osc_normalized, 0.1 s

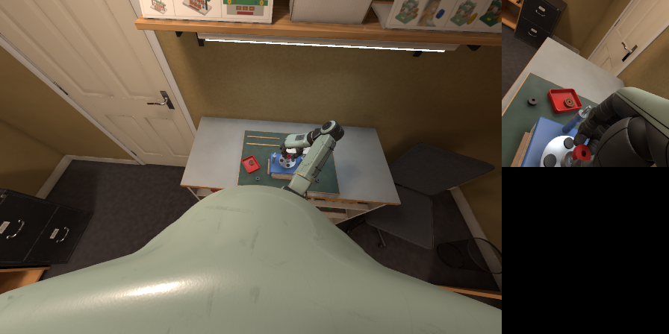R 578 -184 161, 0 0 -100, 36 93 0, 16, tips 19 38 148, 31 73 150, 7 73 150, -14 52 67. Camera 94 3 915, 47 2 -88, 4 -100 0

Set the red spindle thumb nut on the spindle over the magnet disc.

[0.000, 0.002, -0.023, 0.001, -0.001, 0.044, 0.98, 0.000, 0.000, 0.000, 0.000, 0.000, 0.000, 0.000, 0.000, 0.000, 0.000, 0.000, 0.000]
